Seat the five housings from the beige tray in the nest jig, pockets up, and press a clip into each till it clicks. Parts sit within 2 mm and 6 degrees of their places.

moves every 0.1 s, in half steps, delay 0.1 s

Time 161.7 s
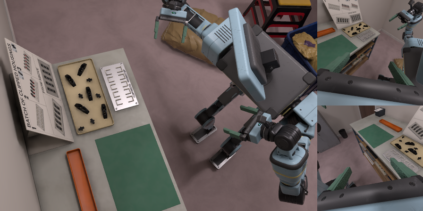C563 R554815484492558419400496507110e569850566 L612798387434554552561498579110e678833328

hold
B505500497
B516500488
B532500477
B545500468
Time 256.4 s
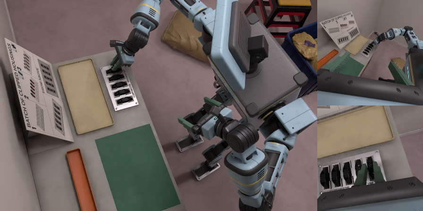C563 R495868479452586483467500594018e550806558 L565765379446554564576498565110e624798310

R500510500
R498508500
hold
R496502498
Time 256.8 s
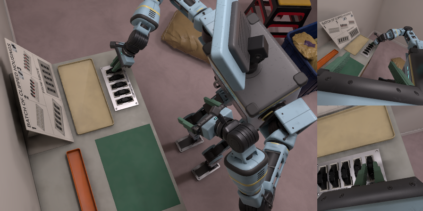C563 R495870479452586483467500594018e550806558 L565765379446554564576498565110e624798310

hold
R496504498
hold
R500502500
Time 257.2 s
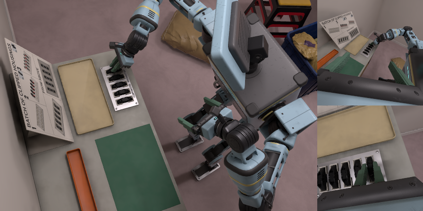C563 R495870478452586483467500594018e549806557 L565765379446554564576498565110e624798310

R502502502
hold
hold
hold
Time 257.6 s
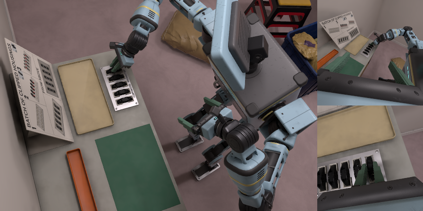C563 R495870479452586483467500594018e550806558 L565765379446554564576498565110e624798310

R500502500
R500506500500500500510
R500504500500500500507
hold
hold
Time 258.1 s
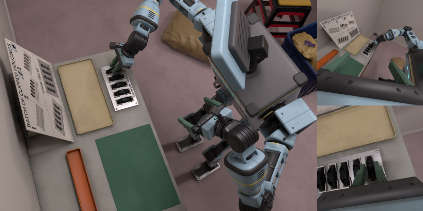C563 R495871479452586483467500594025e550806557 L565765379446554564576498565110e624798310

hold
R500492500
R498484498500500500475
R498486498
R500496500
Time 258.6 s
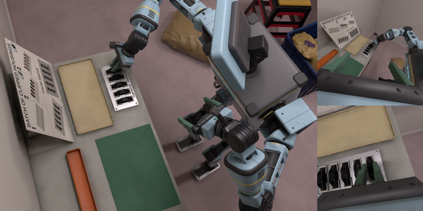C563 R495869478451586483467500594003e550806558 L565765379446554564576498565110e624798310

hold
hold
R500508500
R500516500
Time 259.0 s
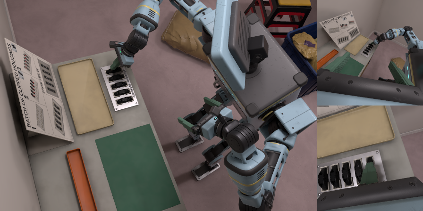C563 R495869478452586483467500594000e550806557 L565765379446554564576498565110e624798310

R500518500
R500516500
R500522500
R500526500
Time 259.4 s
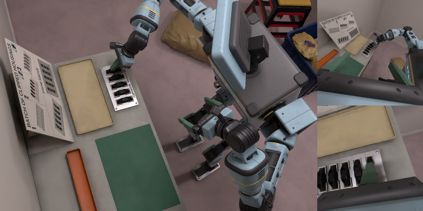C563 R495871478451585483467500594000e550806557 L565765379446554564576498565110e624798310

hold
hold
R500510502
R500494502
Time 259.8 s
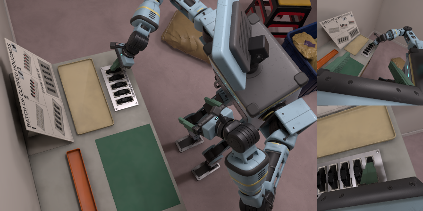C563 R495871478451585483467500594000e550806557 L565765379446554564576498565110e624798310

R500474500
R502450498
R514434492
R524428484
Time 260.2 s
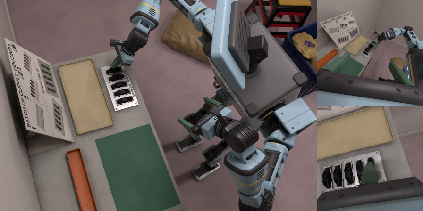C563 R496862478452586483467500594000e551805558 L565765379446554564576498565110e624798310

R532430476
R538438472500500500540
R534452474500500500540e484490488
R524466482500500500540e486488488
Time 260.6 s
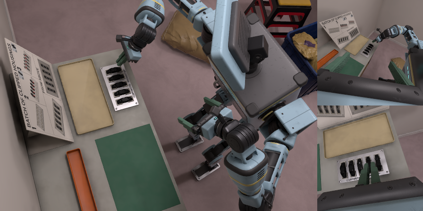C563 R503848472451586483467500594020e548803556 L565765379446554564576498565110e624798310

R512482490500500500540
R504496498500500500540
R500500500500500498540
hold
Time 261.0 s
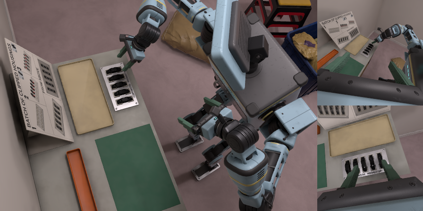C563 R505846471452586483467501594078e547802556 L565765379446554564576498565110e624798310

hold
hold
hold
hold
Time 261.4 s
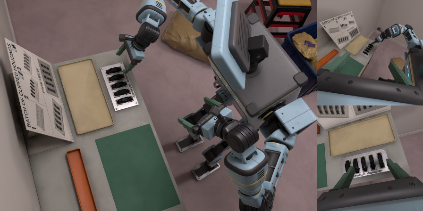C563 R505846471452586483467501594089e547802556 L565765379446554564576498565110e625798310

hold
hold
hold
hold
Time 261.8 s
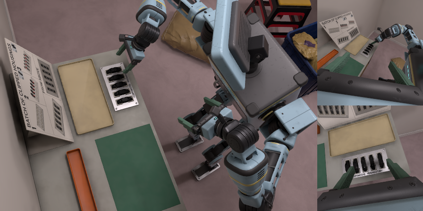C563 R504846471452586483467501594089e547802556 L565765379446554564576498565110e624798310

hold
hold
hold
hold
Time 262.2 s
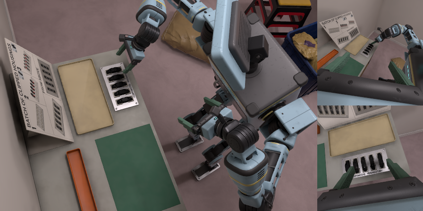C563 R505846471452586483467501594089e547802556 L565765379446554564576498565110e624798310

done
